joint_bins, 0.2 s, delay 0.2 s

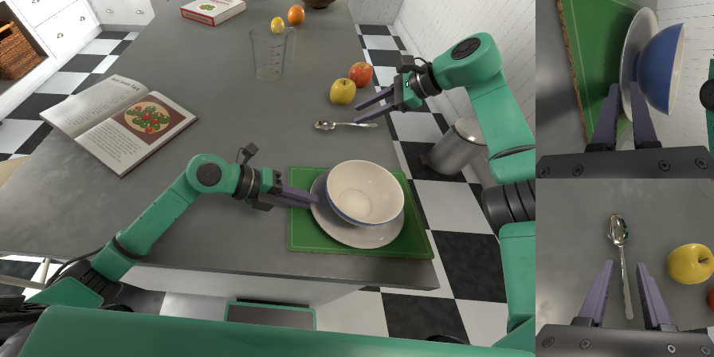R joints 68 36 -44 41 -89 83 -95, 619 -202 65, 26 58 -77, 96 -9 26, 31. L joints 13 31 -30 112 -98 63 39, 360 -71 30, 7 -88 -47, 7 -46 88, 13. Torso joints 741. Camera 125 5 452, 56 5 -82, 8 -100 0

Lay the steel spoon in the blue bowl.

125 121 127 120 128 121 123 64 128 128 128 128 128 128 128 43 128
